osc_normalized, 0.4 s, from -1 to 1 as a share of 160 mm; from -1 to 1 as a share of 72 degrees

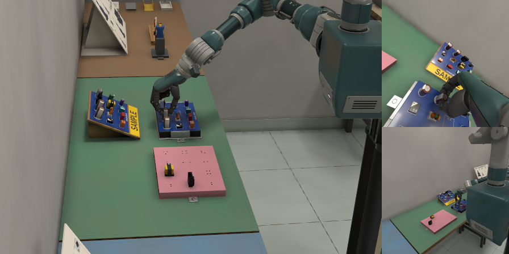R 531 -293 63, 1 0 -100, 100 -2 1, 14, tips 15 31 124, 23 59 126, 6 60 125, -10 43 56, -22 41 51. Base. Camera 576 1558 954, -6 -89 -46, -100 6 3

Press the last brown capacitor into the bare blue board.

[0.004, -0.001, -0.027, 0.000, 0.000, 0.000, 0.99, 0.000, 0.000, 0.000, 0.000, 0.000, 0.000, 0.000, 0.000, 0.000, 0.000, 0.000, 0.000, 0.000, 0.000, 0.000, 0.000, 0.000, 0.000]
